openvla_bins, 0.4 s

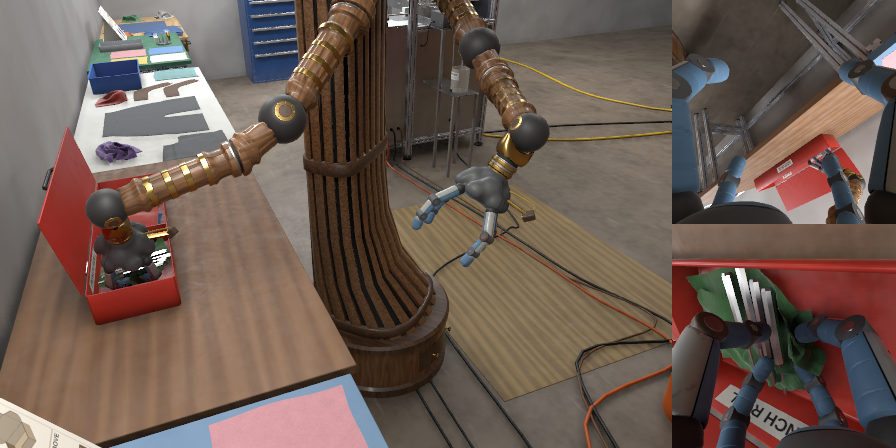R -502 117 1250, -14 52 84, -44 73 -53, 45, tips 0 -33 177, 31 0 177, 0 31 177, -31 0 177. L 252 30 1131, -54 79 29, 29 50 -82, 160, tips 0 89 179, 90 0 179, 0 -90 179, -90 0 179. Base. Camera 1599, -3 -86 -51

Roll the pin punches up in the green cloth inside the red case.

129 131 126 131 127 129 49 128 133 128 122 128 128 128 124 128 133 128 128 128 128 128 128 128 128 208 128 128 128 128 128 128 128 128 128 128 128 128 128 128 128
